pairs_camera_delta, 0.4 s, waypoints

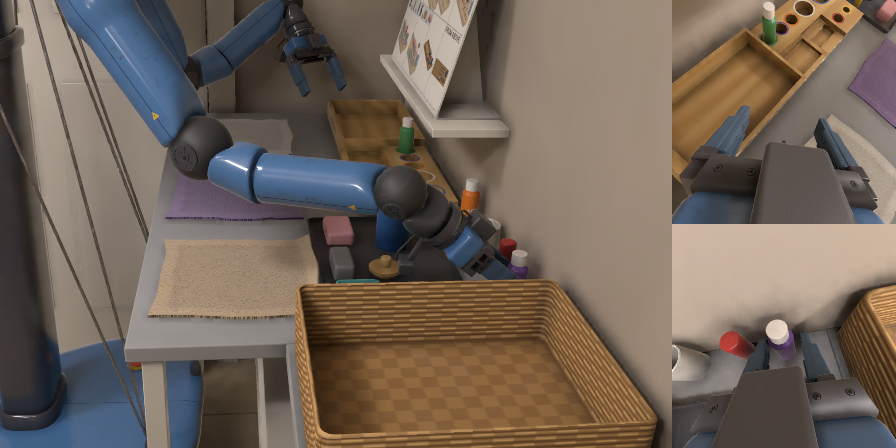R 260 80 1207, 76 56 34, 9 42 -90, 46. L -30 -317 1865, 38 91 -16, -79 23 -57, 94. Base. Camera 624, 4 -91 -42

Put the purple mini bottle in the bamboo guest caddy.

R: position x=+10 y=+1 z=+2 rotation rx=-0.1 ry=-0.2 rz=-0.1 | L: position x=-1 y=-1 z=+0 rotation rx=-0.2 ry=-0.8 rz=+0.0 | base forward=+0 left=+0 turn_left=+0.0
